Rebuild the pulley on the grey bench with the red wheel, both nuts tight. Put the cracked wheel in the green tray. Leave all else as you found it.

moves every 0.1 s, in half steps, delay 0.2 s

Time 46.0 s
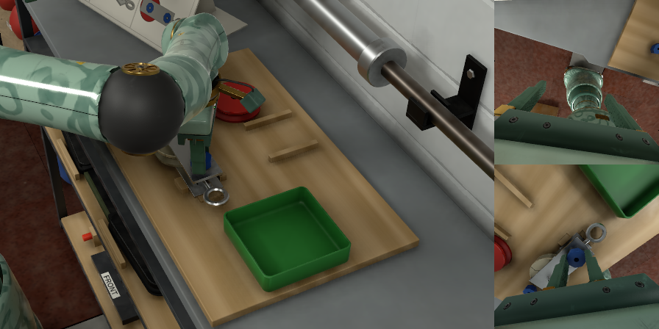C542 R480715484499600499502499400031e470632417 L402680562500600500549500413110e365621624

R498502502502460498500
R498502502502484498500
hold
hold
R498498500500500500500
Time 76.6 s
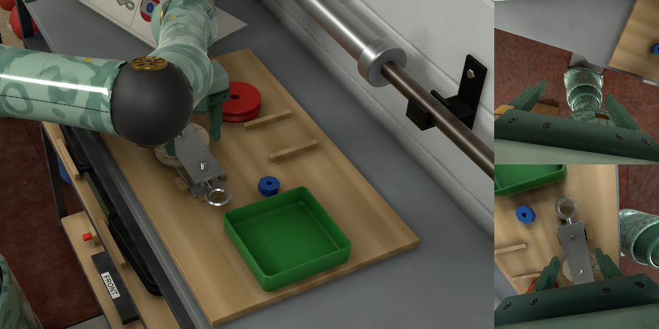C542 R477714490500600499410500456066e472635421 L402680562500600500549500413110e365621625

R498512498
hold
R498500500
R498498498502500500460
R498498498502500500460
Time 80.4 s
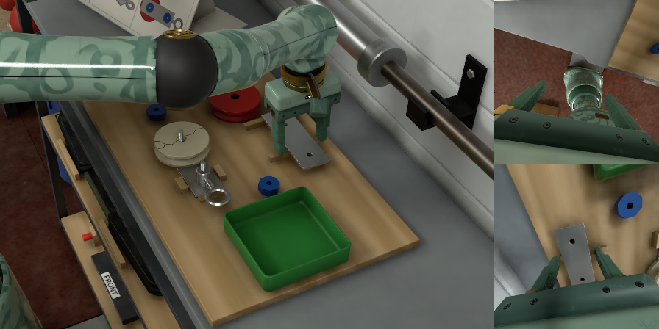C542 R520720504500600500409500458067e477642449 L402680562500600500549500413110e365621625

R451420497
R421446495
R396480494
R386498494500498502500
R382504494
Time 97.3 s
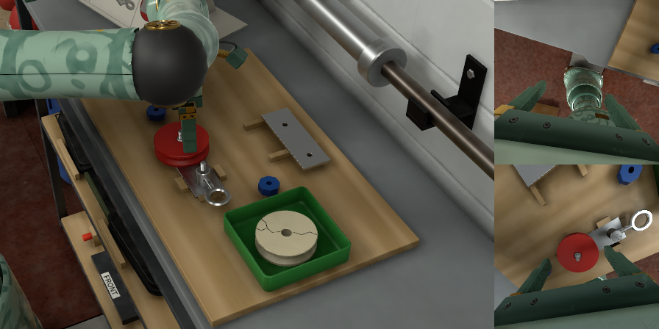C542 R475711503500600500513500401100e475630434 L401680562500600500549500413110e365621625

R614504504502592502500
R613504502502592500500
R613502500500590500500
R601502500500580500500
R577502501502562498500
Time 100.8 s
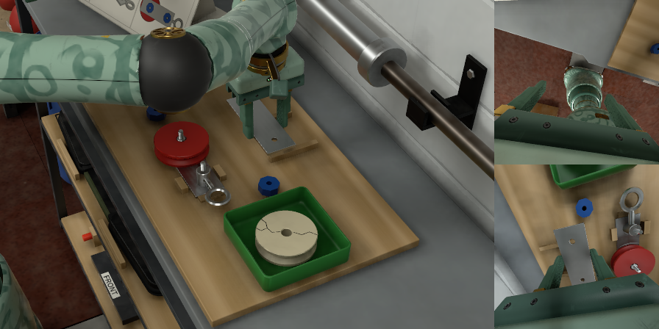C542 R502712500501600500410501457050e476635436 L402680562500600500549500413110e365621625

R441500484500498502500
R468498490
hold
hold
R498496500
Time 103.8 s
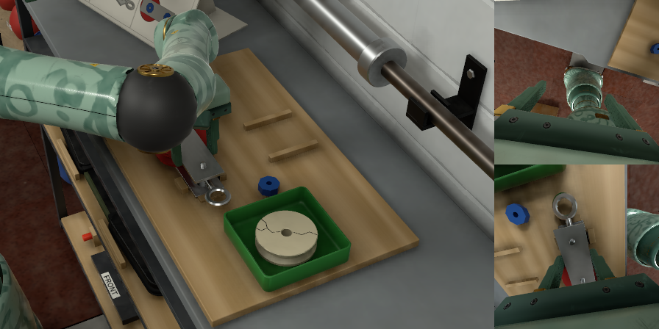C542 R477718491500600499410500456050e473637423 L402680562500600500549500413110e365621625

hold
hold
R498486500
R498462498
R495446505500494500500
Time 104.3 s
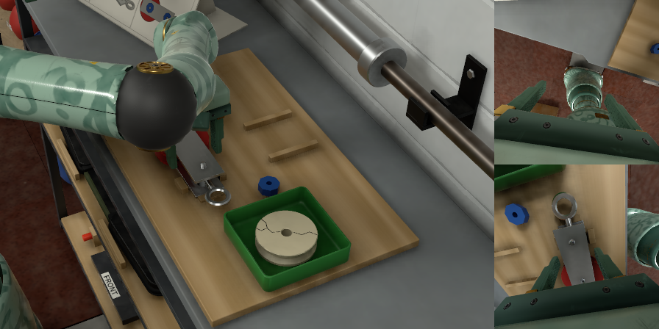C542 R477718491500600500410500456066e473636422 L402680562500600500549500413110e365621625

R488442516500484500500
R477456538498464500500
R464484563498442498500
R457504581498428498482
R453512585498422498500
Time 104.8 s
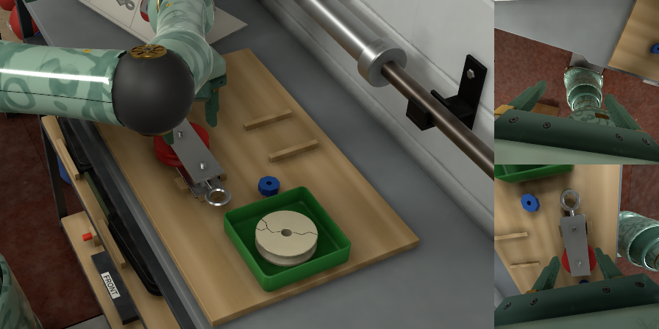C542 R475707495500600500417500444066e473631425 L402680562500600500549500413110e365621625

R453512585500420498500
R451512584500420498500
R460510572500432500500
R469506553502450500500
R482502531502470500500
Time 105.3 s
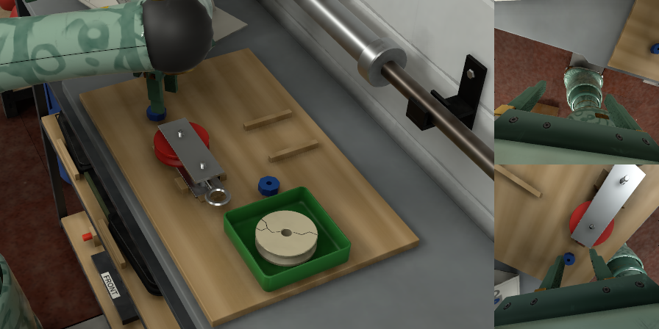C542 R464710518500600499475499403048e476629450 L402680562500600500549500413110e365621624

R491500511
hold
hold
hold
hold
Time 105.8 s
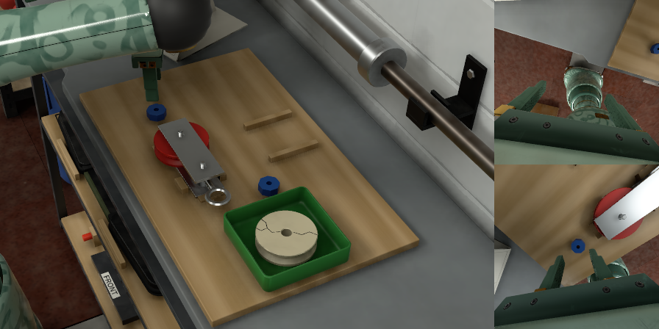C542 R459711525500600500500500400048e476629459 L402680562500600500549500413110e365621625

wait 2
R501524496500524500500
R503550494500546500500
R501560496500538500500
R500552498502518500496
R500534498502506500500
R500514498500502500460
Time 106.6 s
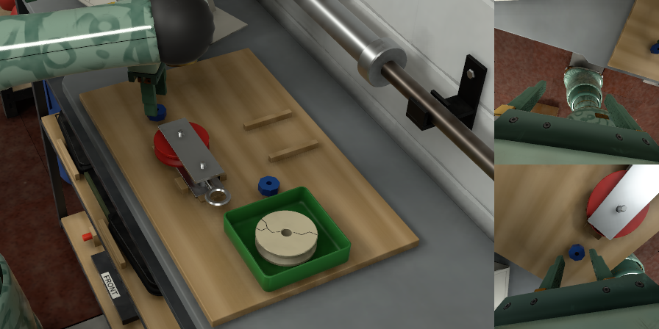C542 R460720525500600499478499403048e477636460 L402680562500600500549500413110e365621625

R498502498500500500460
R498500498500500500490
R498500498500500500490
R498496498500498500490
R498474498500492500500
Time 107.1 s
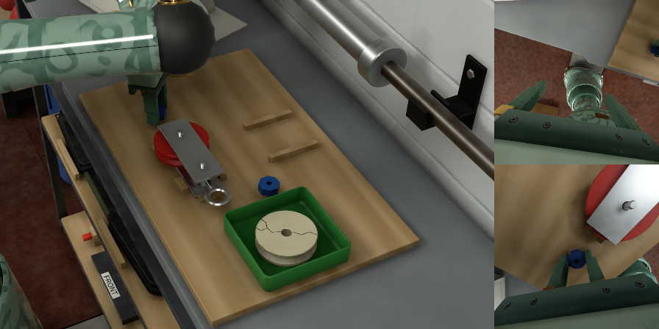C542 R460724524500600500474500403031e477639460 L402680562500600500549500413110e365621625

R498448498500484500500
R503432492500472498500
R511430480500458498500
R527452462498436498500
R541478446498420498500
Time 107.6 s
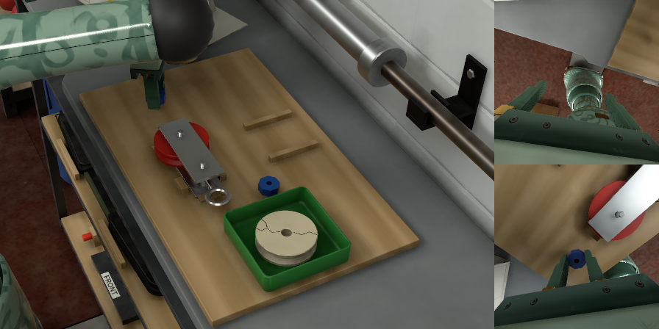C542 R461712523500600501496501400031e476630456 L401680562500600500549500413110e365621625

R548494437497414496500
R548500437497416496500
R536500451497434496500
R524500466498454498500
R512498482498476498500
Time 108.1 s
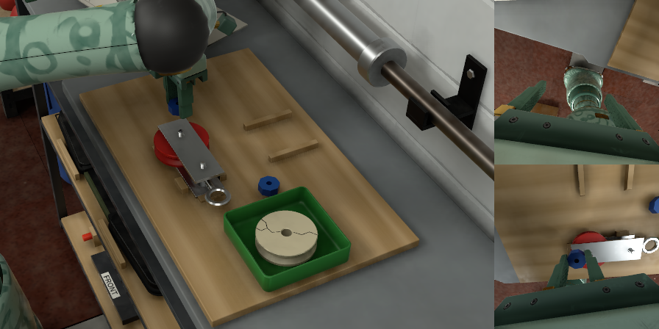C542 R472709509500600501559501420031e475626442 L402680562500600500549500413110e365621625

R503498494
hold
hold
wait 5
R490498489
R483500480
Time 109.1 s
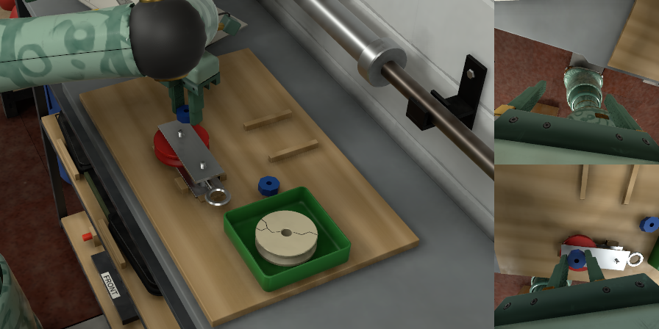C542 R474710506500600500571500429031e475625438 L402680562500600500549500413110e365621625

R485506482
R490512489
R495510497
R498506500500498500500
R498506500
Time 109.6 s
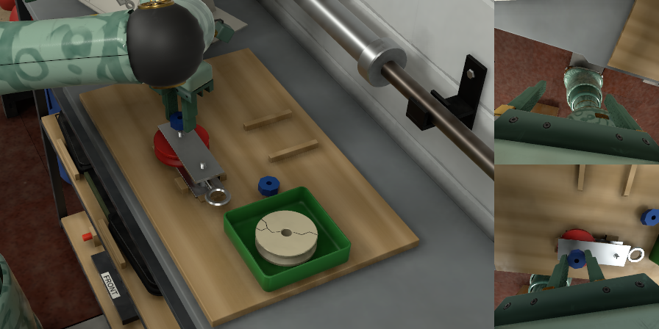C542 R472711502500600500571500429031e475626436 L402680562500600500549500413110e365621625

R498506498
R498504498
hold
hold
hold
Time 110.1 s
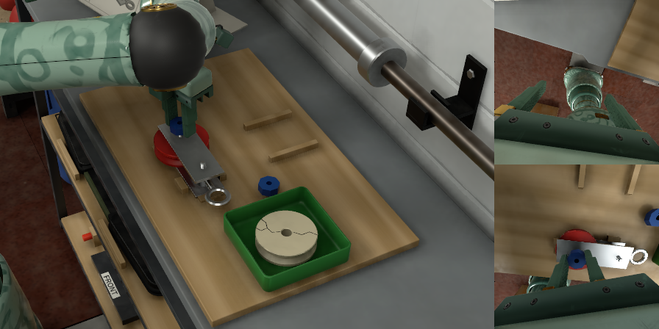C542 R472713503500600500571500430031e475627436 L402680562500600500549500413110e365621625

R498500498500512500500
R498502498500530500500
R498502498502564502500
R498500498503596504500
R500500498503612504500e501512496
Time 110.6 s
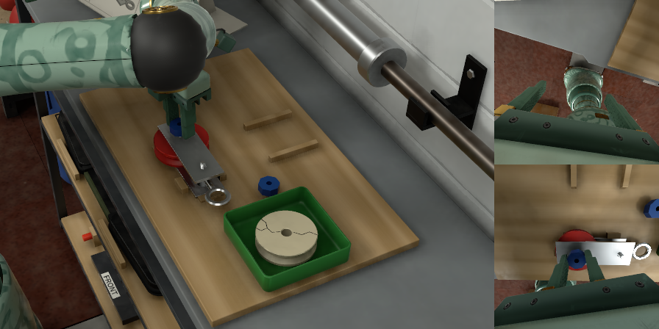C542 R472714503500600500559500419031e475627436 L402680562500600500549500413110e365621625

R498498498503614504500
R498498498504614501500
R498498500504614501500
R498498500505614503500
R498498500506614503500
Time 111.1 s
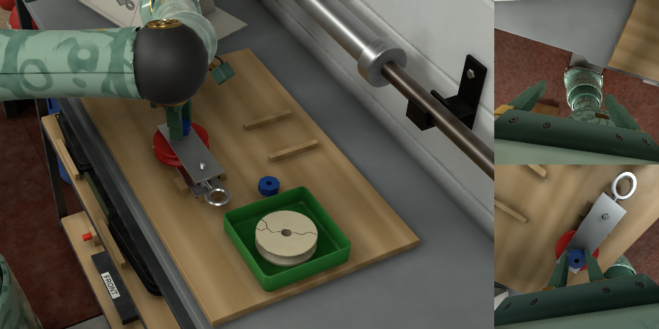C542 R472714502501600499461499408031e475631435 L402680562500600500549500413110e365621625

R500498500508614501500
R500498500508614503500
R500498500508614503500
R500498500506614503500
R500498500506614501500
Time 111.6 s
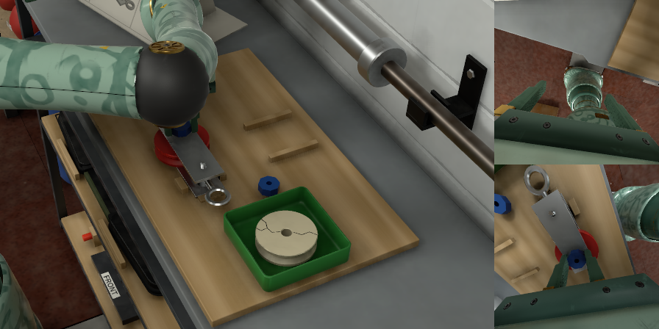C542 R472714502500600499400500490031e476637433 L402680562500600500549500413110e365621625

R500498500506614501500e498516498
R500498500506614503500
R502498500505614503500
R502498500505614505500
R502500500507614505500
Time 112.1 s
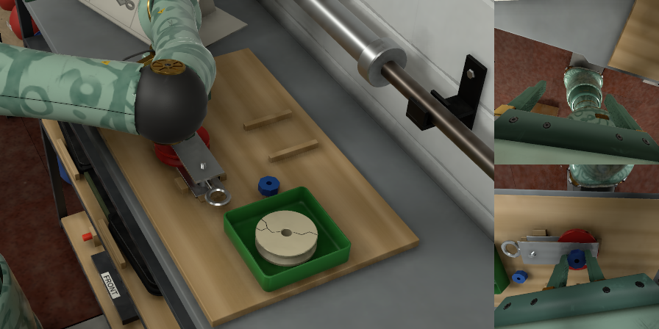C542 R471714502501600500443501582031e475642432 L401680562500600500549500413110e365621625

R502500498506614503500
R502500498506614503500
R502502498506614503500
R502502498508616503500
R504502497508614503500e495524493
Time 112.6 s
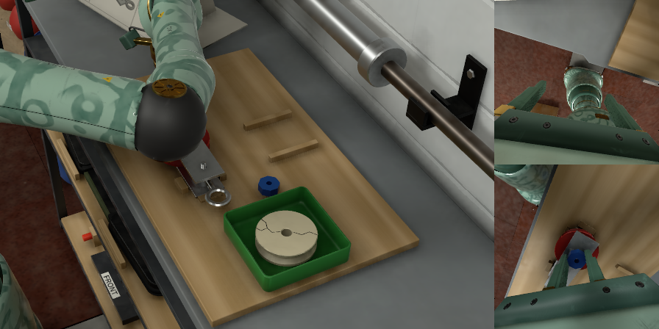C542 R471714503500600499545501590031e475648431 L401680563500600500549500413110e365621625

R503502495506608501500
R503500495504574499500
R503500495504540499500
hold
R501500496502504498500
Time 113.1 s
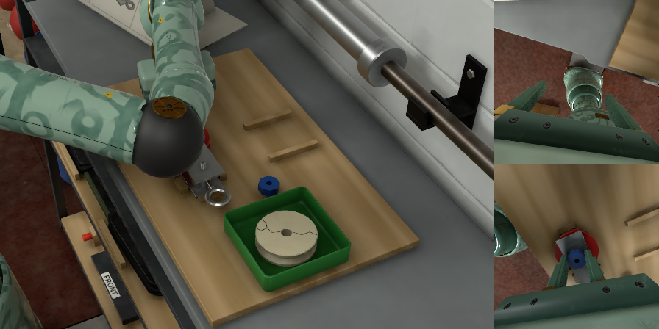C542 R471714503499600500597501524031e474654430 L401680563500600500549500413110e365621625

hold
hold
R500498498502500500500
hold
hold
hold
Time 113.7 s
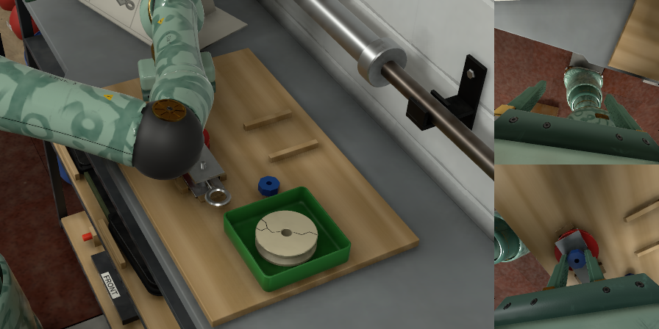C542 R471714503499600500598501518031e474655430 L402680562500600500549500413110e365621624

R498498498502500500500
hold
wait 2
R500498498502498500511
R501498496500492498500
R501498496500478498500
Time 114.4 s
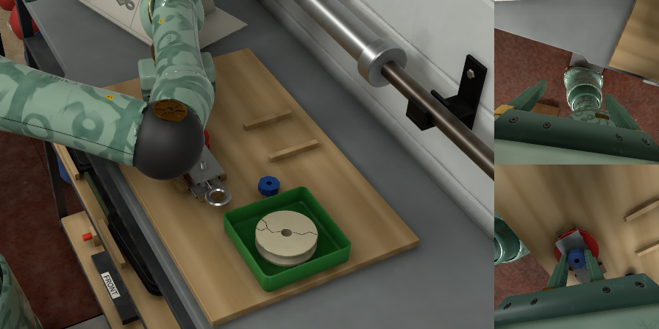C542 R471714503499600500598501518031e474655430 L402680562500600500549500413110e365621624

R500500498500440498500
R498500500500402498500
R498498500497384496500
R498498498497382496500
R496498499497382496500
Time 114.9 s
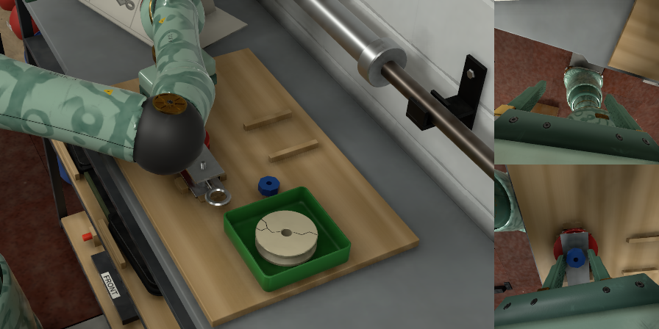C542 R472714503500600500567500574042e475651430 L402680562500600500549500413110e365621625

R496498501497380496500
R498496500497380496500
R498498500497380496500
R498498498497380496500e503472504
R498498498497380496500
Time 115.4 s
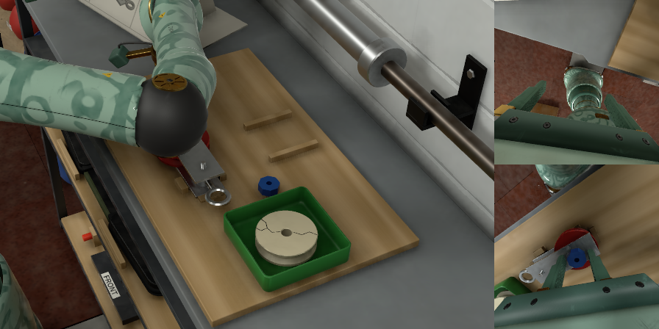C542 R472714503500600500474500596042e475646431 L402680562500600500549500413110e365621625

R498498500497380496500
R498498500498380498500
R498498500497382496500
R498498500497380496500
R496498499497380496500
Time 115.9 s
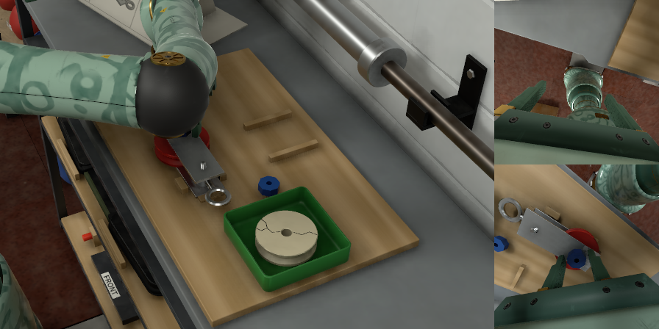C542 R472715503500600500400500507042e476639432 L402680562500600500549500413110e365621625

R498496500497382496500
R498498500497380496500
R498498498497380496500e499476510
R498498498497380496500
R498498500497382496500
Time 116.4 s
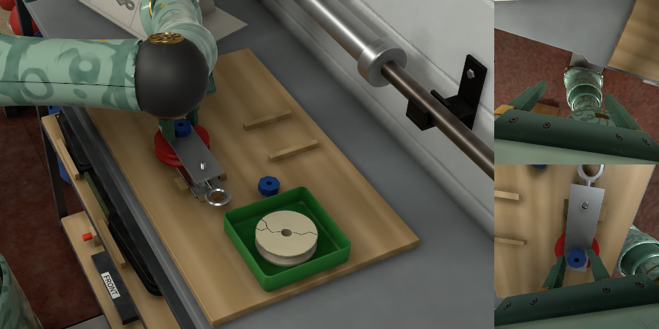C542 R472715503500600500451500413042e476633434 L402680562500600500549500413110e365621625

R498498500497382496500
R498498498497380496500
R498498500497380496500
R498498500497388496500
R498498498498424498500
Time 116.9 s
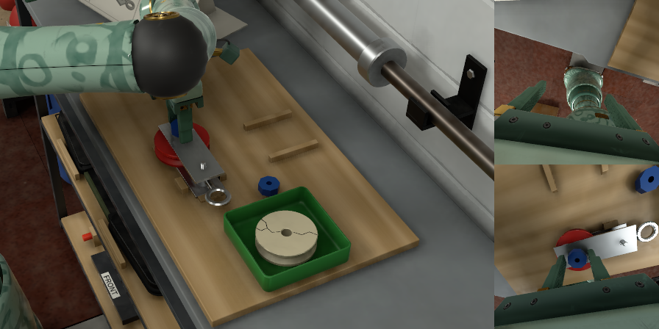C542 R472715503500600500557500418042e475628436 L402680562500600500549500413110e365621625

R498498498498466498460
R498498498500490500460
R498498500500498500470
hold
R498498500500508500500
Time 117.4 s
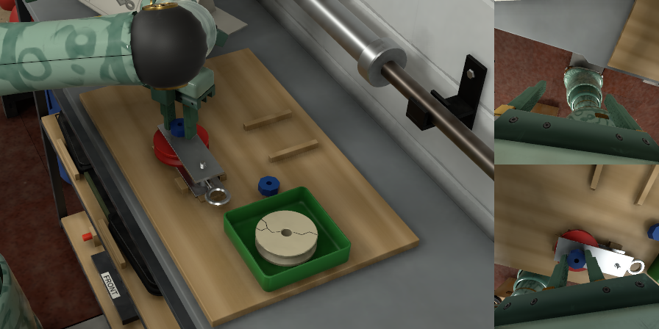C542 R472715503500600500582500443031e475627437 L402680562500600500549500413110e365621625

R498498500500550502500
R498498500502596502500
R498498500503616504500e501514496
R498498500505618505500
R498498500507620505500
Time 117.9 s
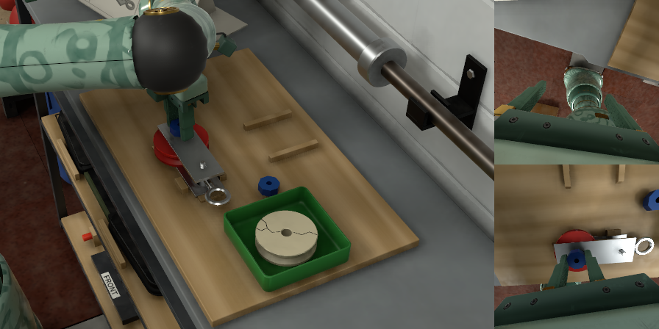C542 R472715503501600499547499412031e475628437 L402680562500600500549500413110e365621625

R498498500507620505500
R498498500509620505500
R498498500508620503500
R498498500508620503500
R498498500506620503500
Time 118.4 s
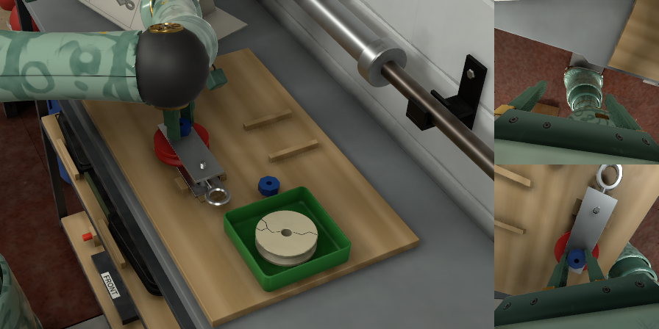C542 R472715503500600498433499426031e476634435 L402680562500600500549500413110e365621625

R500498500506620503500e499518490
R500498498506620501500
R500498498506620501500
R500498498506620501500
R500498498505620503500
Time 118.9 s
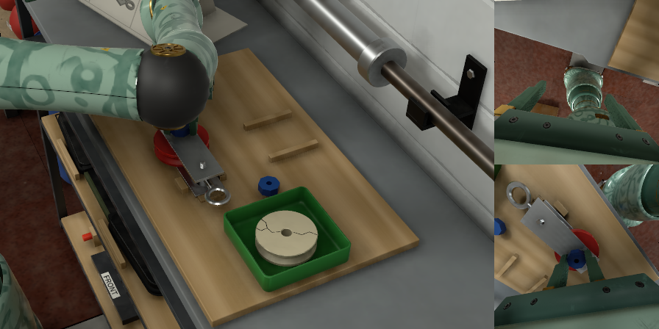C542 R471715503500600499404500529031e476640433 L401680562500600500549500413110e365621625

R500498498505620503500
R500498498504620501500
R500498498506620503500
R500498498506620503500e497524492
R500500498506620503500
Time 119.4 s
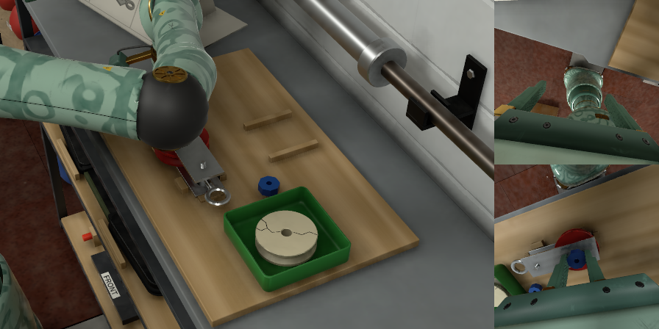C542 R471715503500600498474502597031e475645432 L402680562500600500549500413110e365621625

R500500498506620501500
R500500498506620501500
R502500498508620501500
R502500498508614501500e495524491
R502500498506580501500
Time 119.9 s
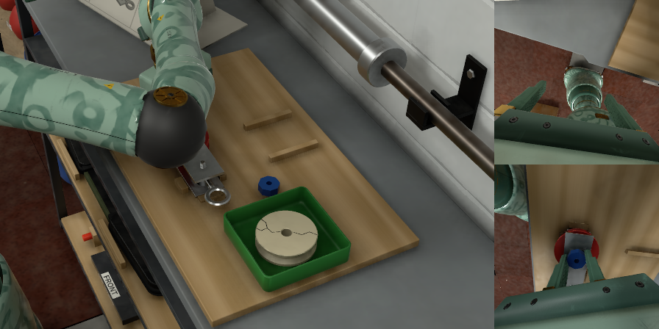C542 R471715503500600498576501565031e475651431 L401680562500600500549500413110e365621625

R502500498504546501500
R502500498504520499500
hold
hold
R500498498500500500500
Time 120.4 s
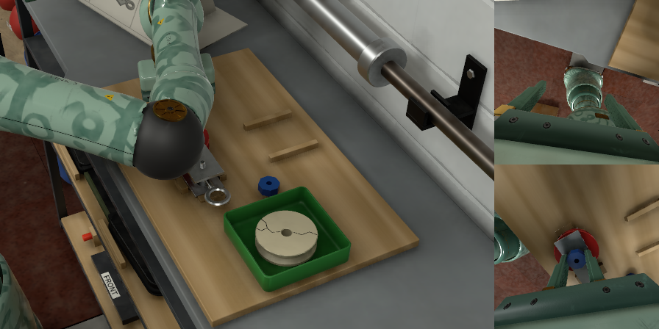C542 R471715503499600499598501518031e474655431 L401680562500600500549500413110e365621625

hold
hold
hold
R498498498500500500500
hold
hold
